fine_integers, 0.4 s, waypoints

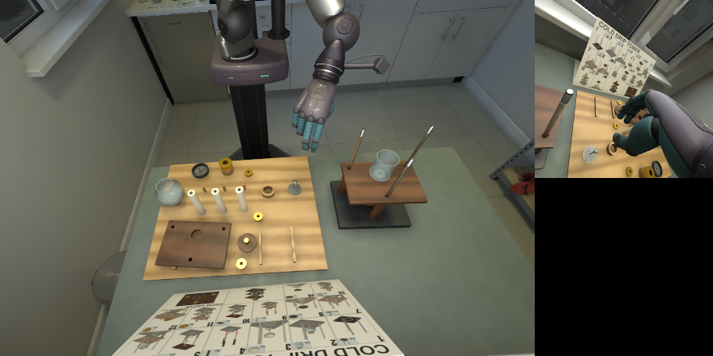R 551 197 232, 16 -11 -98, 87 -46 19, 25, tips 15 27 124, 23 67 126, 6 67 126, -10 40 66, -21 39 59. Base. Camera 955 91 662, -58 -2 -82, 4 100 -5
55146,19677,23247,25415,15265,1223,2500,1530,2704,12418,2334,6717,12559,592,6690,12551,-991,4015,6617,-2131,3912,5948,0,0,0

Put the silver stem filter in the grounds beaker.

54329,16114,9174,26546,12463,1422,2545,1541,2671,12425,2333,6735,12563,590,6708,12557,-994,4015,6625,-2100,3916,5956,-1,-4,0
